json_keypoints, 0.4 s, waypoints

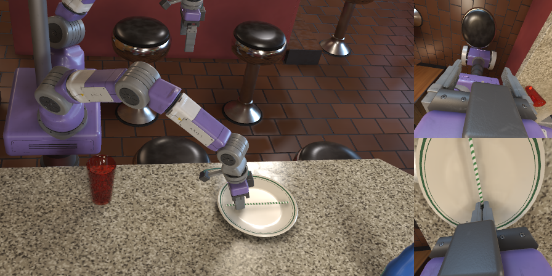R 542 -500 26, 26 0 -97, 0 -100 0, 6. L 429 -1 273, 0 0 -100, 0 -100 0, 94. Camera 126 -1437 1129, 22 73 -65, 98 -17 14
{"right": {"points": [511.2, -499.9, 141.5, 542.2, -486.5, 25.6, 542.3, -512.6, 25.5]}, "left": {"points": [429.4, -0.8, 393.5, 429.4, -57.8, 273.5, 429.4, 56.2, 273.5]}}

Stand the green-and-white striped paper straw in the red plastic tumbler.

{"right": {"points": [509.9, -500.2, 140.5, 540.9, -483.8, 24.6, 541.1, -515.9, 24.5]}, "left": {"points": [429.5, -0.8, 393.4, 429.5, -57.8, 273.5, 429.5, 56.2, 273.4]}}
